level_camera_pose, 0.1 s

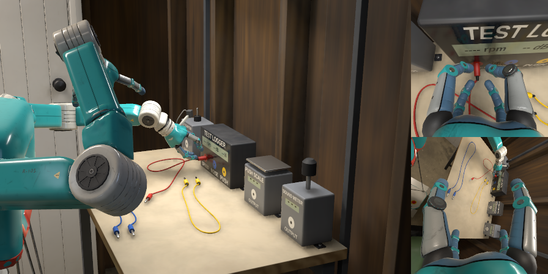R -211 236 1161, 10 62 78, 98 -18 2, 126, tips 0 -73 123, 72 0 123, 0 72 123, -72 0 123. L -35 557 1794, 70 67 24, 68 -52 -51, 32, tips 0 23 123, 23 0 123, 0 -23 123, -23 0 123. Base. Camera 632, 0 27 96, 100 0 0
R447559540510562578598482502126t500500500i500500500m500500500r500500500 L491639699570567524568448449032t500500500i500500500m500500500r500500500 B500500500

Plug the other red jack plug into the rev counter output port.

L487635694572567516562448441046t500507500i506500500m500493500r493500500
